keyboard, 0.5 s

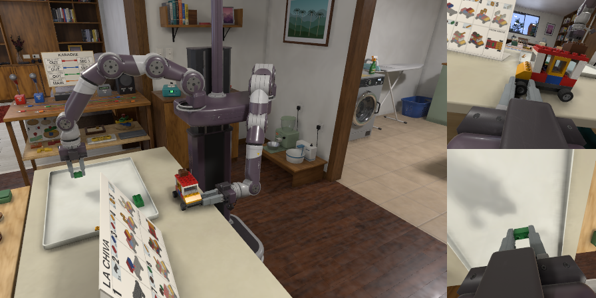R -598 572 1029, -1 100 -1, -88 -1 -48, 30. L -74 640 943, -89 -1 -46, -46 1 89, 27. Base. Camera 662, 0 41 91, 100 -1 0

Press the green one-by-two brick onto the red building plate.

R> d138 r28 s18 e1 x30 L> x27
